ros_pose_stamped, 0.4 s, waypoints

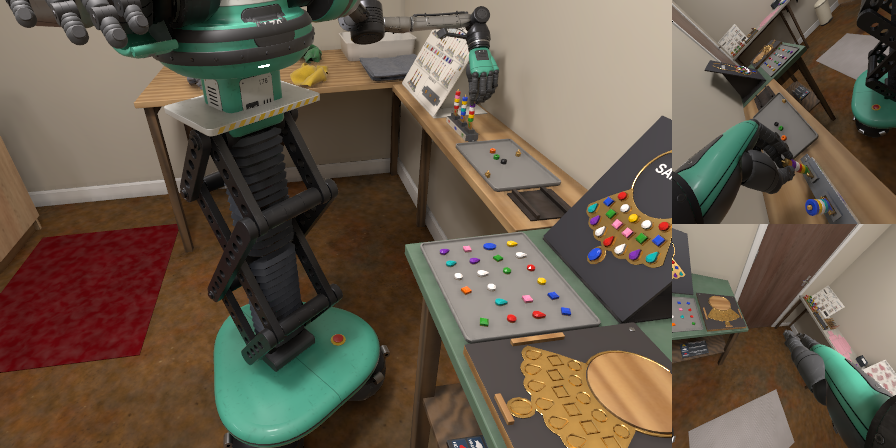R 342 -377 1263, 0 0 -100, 100 0 0, 30, tips 55 104 74, 27 143 97, 5 153 102, -18 145 97, -40 123 85. L 157 652 919, 1 0 -100, -71 70 0, 5, tips 15 -35 124, 21 -58 126, 3 -53 125, -12 -50 122, -27 -52 110. Base. Camera 799 -507 1334, -62 57 -55, 70 72 -4
right_pose: {position: {x: 0.3421, y: -0.3769, z: 1.2632}, orientation: {x: -0.707, y: -0.707, z: -0.001, w: 0.002}}
right_gripper: {position: 0.0295}
right_thumb: {thumb_x: 0.0552, thumb_y: 0.1037, thumb_z: 0.0744}
right_index: {index_x: 0.0266, index_y: 0.1431, index_z: 0.0972}
right_middle: {middle_x: 0.0045, middle_y: 0.1533, middle_z: 0.1022}
right_ring: {ring_x: -0.0176, ring_y: 0.1447, ring_z: 0.0973}
right_little: {little_x: -0.0398, little_y: 0.1226, little_z: 0.0854}
left_pose: {position: {x: 0.1570, y: 0.6515, z: 0.9190}, orientation: {x: -0.387, y: 0.922, z: 0.000, w: 0.006}}
left_gripper: {position: 0.0048}
left_thumb: {thumb_x: 0.0147, thumb_y: -0.0354, thumb_z: 0.1241}
left_index: {index_x: 0.0213, index_y: -0.0578, index_z: 0.1257}
left_middle: {middle_x: 0.0035, middle_y: -0.0527, middle_z: 0.1249}
left_ring: {ring_x: -0.0124, ring_y: -0.0498, ring_z: 0.1217}
left_little: {little_x: -0.0272, little_y: -0.0519, little_z: 0.1096}
base: {forward: 0.0000, left: 0.0000, turn_left: 0.000}

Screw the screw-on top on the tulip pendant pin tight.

right_pose: {position: {x: 0.3418, y: -0.3774, z: 1.2631}, orientation: {x: -0.707, y: -0.707, z: -0.001, w: 0.002}}
right_gripper: {position: 0.0294}
right_thumb: {thumb_x: 0.0552, thumb_y: 0.1036, thumb_z: 0.0744}
right_index: {index_x: 0.0267, index_y: 0.1432, index_z: 0.0971}
right_middle: {middle_x: 0.0045, middle_y: 0.1534, middle_z: 0.1013}
right_ring: {ring_x: -0.0178, ring_y: 0.1444, ring_z: 0.0978}
right_little: {little_x: -0.0399, little_y: 0.1226, little_z: 0.0853}
left_pose: {position: {x: 0.1568, y: 0.6515, z: 0.9186}, orientation: {x: -0.365, y: 0.931, z: 0.001, w: 0.004}}
left_gripper: {position: 0.0077}
left_thumb: {thumb_x: 0.0147, thumb_y: -0.0333, thumb_z: 0.1243}
left_index: {index_x: 0.0213, index_y: -0.0600, index_z: 0.1258}
left_middle: {middle_x: 0.0036, middle_y: -0.0538, middle_z: 0.1250}
left_ring: {ring_x: -0.0124, ring_y: -0.0523, ring_z: 0.1217}
left_little: {little_x: -0.0272, little_y: -0.0545, little_z: 0.1096}
